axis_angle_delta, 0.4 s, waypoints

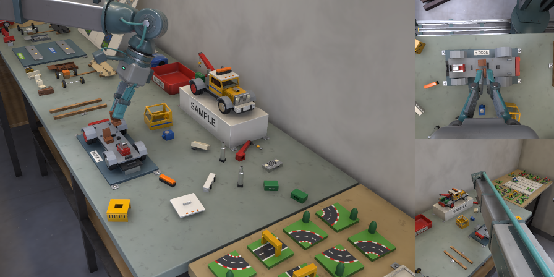R 613 -487 113, -45 -2 -89, -11 99 3, 6. Base. Camera 386 -1425 620, 39 76 -53, 89 -45 1

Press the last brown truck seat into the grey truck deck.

position: 0.4 0.2 -3.2; rotation: -0.48 0.86 -0.17 4.0; gripper: 0.0
base: 0.0 0.0 0.0
